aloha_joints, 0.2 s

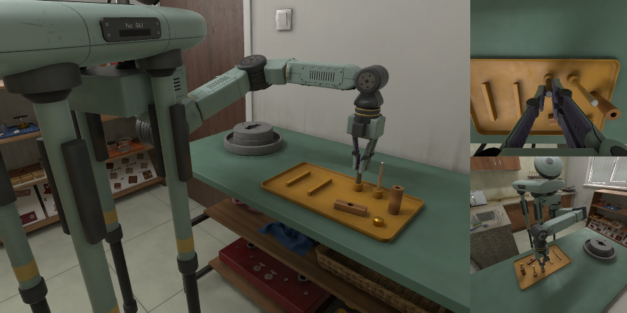R joints 16 108 93 87 71 88 -84, 503 -487 88, 0 0 -100, -32 -95 0, 11. Torso joints 602. Base. Camera -388 -573 474, 80 45 -39, 48 -88 -4
[0.278, 1.892, 1.619, 1.515, 1.246, 1.543, -1.459, 0.10, 0.602, 0.000, 0.000, 0.000]

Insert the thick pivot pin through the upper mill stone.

[0.273, 1.927, 1.588, 1.493, 1.213, 1.582, -1.443, 0.00, 0.602, 0.000, 0.000, 0.000]
